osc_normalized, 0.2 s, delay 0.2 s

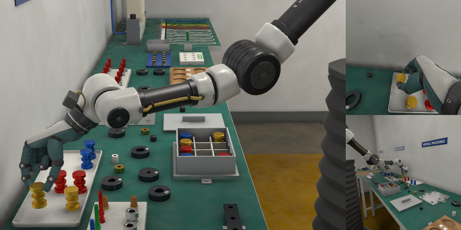R 677 -356 83, 33 29 -90, 69 -72 3, 13, tips 15 27 124, 15 67 125, 7 44 67, -10 40 59, -21 40 54. Base. Camera 877 531 551, -47 -81 -35, -86 50 0

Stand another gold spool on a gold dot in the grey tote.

[-0.261, -0.023, 0.058, -0.002, -0.001, -0.104, 1.00, 0.000, 0.000, 0.000, 0.000, 0.000, 0.000, 0.000, 0.000, 0.000, 0.000, 0.000, 0.000, 0.000, 0.000, 0.000, 0.000, 0.000, 0.000]
